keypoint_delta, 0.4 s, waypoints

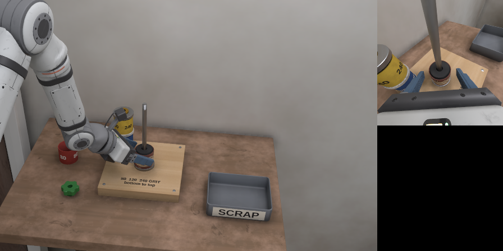R -85 836 1028, 64 61 46, 58 0 -82, 80. Camera 1695, 3 58 81, 100 -6 0

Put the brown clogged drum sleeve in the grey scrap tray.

R510502508500500500500500500
